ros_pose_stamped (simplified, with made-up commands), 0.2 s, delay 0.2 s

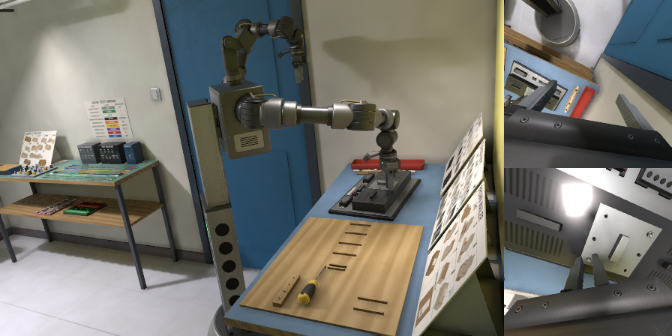R 593 -253 72, 0 0 -100, 23 97 0, 17. L 430 290 509, 0 0 -100, 44 90 0, 110. Base. Camera -219 -1737 738, 16 94 -30, 97 -21 -15
right_pose: {position: {x: 0.5934, y: -0.2531, z: 0.0716}, orientation: {x: 0.117, y: 0.993, z: -0.002, w: 0.001}}
right_gripper: {position: 0.0169}
left_pose: {position: {x: 0.4301, y: 0.2896, z: 0.5087}, orientation: {x: -0.225, y: -0.974, z: -0.001, w: 0.001}}
left_gripper: {position: 0.1100}
base: {forward: 0.0000, left: 0.0000, turn_left: 0.000}

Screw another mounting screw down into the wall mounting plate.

right_pose: {position: {x: 0.5910, y: -0.2555, z: 0.0924}, orientation: {x: 0.115, y: 0.993, z: -0.002, w: 0.001}}
left_pose: {position: {x: 0.4302, y: 0.2894, z: 0.5087}, orientation: {x: -0.225, y: -0.974, z: -0.001, w: 0.001}}
base: {forward: 0.0001, left: 0.0000, turn_left: 0.000}
